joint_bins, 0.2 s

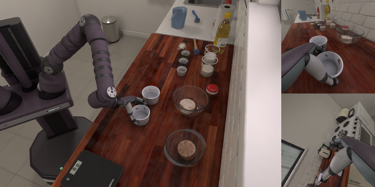R joints 3 -30 23 132 80 11 7, 437 -23 392, 40 92 -5, 90 -40 -18, 114, tips 15 -24 137, 21 109 141, 4 109 141, -13 110 136, -28 111 118. L joints 63 28 52 107 81 -80 -9, 504 537 39, 46 37 -81, 62 -78 0, 88, tips 15 6 140, 21 -96 141, 4 -97 141, -13 -94 136, -28 -95 120. Torso joints 513. Camera 1065 332 837, -64 24 -73, 40 91 -5

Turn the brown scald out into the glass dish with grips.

128 128 128 128 128 128 128 255 128 128 128 128 128 128 128 128 128 128 128 128 128 128 128 128 128 128 128 128 128 128 208 128 134 128 128 123 128 128 124 128 128 124 128 128 124 128 128
